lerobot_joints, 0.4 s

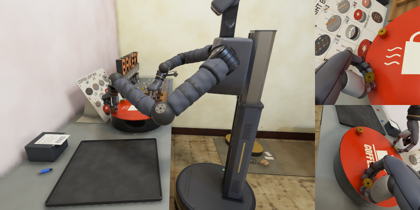R joints 73 39 -90 119 62 -50 18, 423 -8 98, 0 2 -100, 39 92 2, 16, tips 15 31 123, 24 59 124, 6 66 125, -10 42 56, -22 41 51. L joints 46 35 -38 88 59 -71 -10, 616 185 98, 1 -1 -100, -76 65 -1, 18, tips 16 -29 124, 24 -64 125, 6 -61 124, -10 -42 57, -22 -42 51. Torso joints 651. Base. Camera 135 1036 504, 24 -90 -37, -97 -26 0
{"right_j1.pos": 72.7, "right_j2.pos": 38.9, "right_j3.pos": -89.9, "right_j4.pos": 119.2, "right_j5.pos": 62.5, "right_j6.pos": -50.3, "right_j7.pos": 18.1, "right_grip.pos": 17, "right_thumb_x.pos": 15.3, "right_thumb_y.pos": 31.3, "right_thumb_z.pos": 123.4, "right_index_x.pos": 23.5, "right_index_y.pos": 59.5, "right_index_z.pos": 124.4, "right_middle_x.pos": 5.5, "right_middle_y.pos": 65.6, "right_middle_z.pos": 124.9, "right_ring_x.pos": -9.8, "right_ring_y.pos": 41.7, "right_ring_z.pos": 56.4, "right_little_x.pos": -21.8, "right_little_y.pos": 41.1, "right_little_z.pos": 51.5, "left_j1.pos": 45.7, "left_j2.pos": 34.9, "left_j3.pos": -37.6, "left_j4.pos": 88.2, "left_j5.pos": 59.1, "left_j6.pos": -70.5, "left_j7.pos": -10.5, "left_grip.pos": 19, "left_thumb_x.pos": 16.2, "left_thumb_y.pos": -29.5, "left_thumb_z.pos": 124.1, "left_index_x.pos": 23.8, "left_index_y.pos": -63.7, "left_index_z.pos": 125.2, "left_middle_x.pos": 6.3, "left_middle_y.pos": -61.0, "left_middle_z.pos": 124.2, "left_ring_x.pos": -10.2, "left_ring_y.pos": -41.6, "left_ring_z.pos": 56.7, "left_little_x.pos": -21.8, "left_little_y.pos": -41.6, "left_little_z.pos": 51.1, "t1.pos": 651.0, "forward.pos": 0.0, "left.pos": 0.0, "turn_left.pos": 0.0}

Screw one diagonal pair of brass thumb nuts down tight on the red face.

{"right_j1.pos": 65.7, "right_j2.pos": 33.1, "right_j3.pos": -85.7, "right_j4.pos": 126.2, "right_j5.pos": 34.9, "right_j6.pos": -76.3, "right_j7.pos": 63.9, "right_grip.pos": 1, "right_thumb_x.pos": 17.4, "right_thumb_y.pos": 56.0, "right_thumb_z.pos": 114.0, "right_index_x.pos": 21.5, "right_index_y.pos": 48.6, "right_index_z.pos": 120.2, "right_middle_x.pos": 5.4, "right_middle_y.pos": 49.8, "right_middle_z.pos": 118.8, "right_ring_x.pos": -10.3, "right_ring_y.pos": 42.9, "right_ring_z.pos": 55.8, "right_little_x.pos": -21.3, "right_little_y.pos": 40.9, "right_little_z.pos": 51.6, "left_j1.pos": 53.8, "left_j2.pos": 30.5, "left_j3.pos": -39.5, "left_j4.pos": 70.0, "left_j5.pos": 80.7, "left_j6.pos": -81.0, "left_j7.pos": -53.9, "left_grip.pos": 3, "left_thumb_x.pos": 15.8, "left_thumb_y.pos": -50.5, "left_thumb_z.pos": 117.1, "left_index_x.pos": 21.8, "left_index_y.pos": -50.9, "left_index_z.pos": 120.8, "left_middle_x.pos": 5.7, "left_middle_y.pos": -52.5, "left_middle_z.pos": 120.7, "left_ring_x.pos": -10.3, "left_ring_y.pos": -43.7, "left_ring_z.pos": 55.5, "left_little_x.pos": -21.2, "left_little_y.pos": -41.0, "left_little_z.pos": 51.2, "t1.pos": 651.2, "forward.pos": 0.0, "left.pos": 0.0, "turn_left.pos": 0.0}
